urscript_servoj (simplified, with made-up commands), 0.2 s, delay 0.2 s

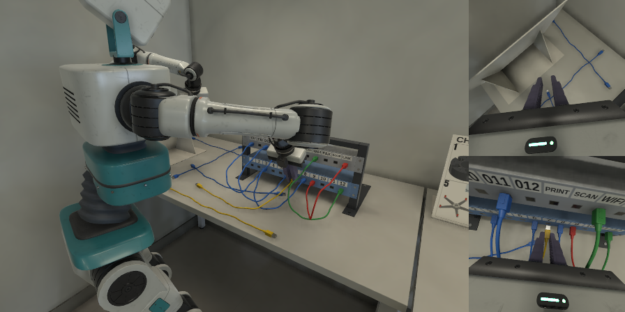R joints 86 44 -104 99 -121 52 -127, 585 -182 80, 48 13 -87, 26 -97 0, 13. L joints 120 49 -117 115 -97 98 -49, 452 341 239, 17 47 -87, 94 -34 0, 23. Torso joints 342. Base. Camera -152 -754 530, 58 73 -36, 78 -62 0
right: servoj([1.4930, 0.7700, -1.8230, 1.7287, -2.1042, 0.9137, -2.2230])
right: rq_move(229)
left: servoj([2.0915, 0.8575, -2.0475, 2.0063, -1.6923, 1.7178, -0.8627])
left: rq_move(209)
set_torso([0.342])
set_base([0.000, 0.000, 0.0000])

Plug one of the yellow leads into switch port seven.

right: servoj([1.4919, 0.7475, -1.8184, 1.6918, -2.0867, 0.9096, -2.2411])
right: rq_move(255)
